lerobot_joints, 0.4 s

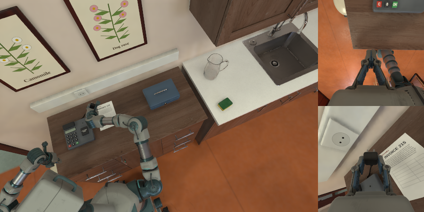R joints 120 12 -118 86 -119 56 -45, 693 -11 132, 80 2 -60, -42 -70 -58, 35. L joints 118 60 -85 118 -67 106 -118, 389 263 180, 0 0 -100, -1 -100 0, 0. Torso joints 303. Base. Camera -13 -302 1373, 38 -11 -92, -38 -92 -5
{"right_j1.pos": 119.9, "right_j2.pos": 12.0, "right_j3.pos": -118.3, "right_j4.pos": 85.6, "right_j5.pos": -119.4, "right_j6.pos": 55.9, "right_j7.pos": -44.9, "right_grip.pos": 36, "left_j1.pos": 117.6, "left_j2.pos": 59.8, "left_j3.pos": -84.7, "left_j4.pos": 118.1, "left_j5.pos": -67.4, "left_j6.pos": 106.1, "left_j7.pos": -118.4, "left_grip.pos": 0, "t1.pos": 303.1, "forward.pos": 0.0, "left.pos": 0.0, "turn_left.pos": 0.0}

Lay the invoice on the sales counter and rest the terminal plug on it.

{"right_j1.pos": 117.4, "right_j2.pos": 16.6, "right_j3.pos": -115.1, "right_j4.pos": 90.4, "right_j5.pos": -121.4, "right_j6.pos": 57.5, "right_j7.pos": -28.8, "right_grip.pos": 0, "left_j1.pos": 117.6, "left_j2.pos": 59.8, "left_j3.pos": -84.7, "left_j4.pos": 118.0, "left_j5.pos": -67.4, "left_j6.pos": 106.2, "left_j7.pos": -118.4, "left_grip.pos": 0, "t1.pos": 303.1, "forward.pos": 0.0, "left.pos": -0.2, "turn_left.pos": 0.0}
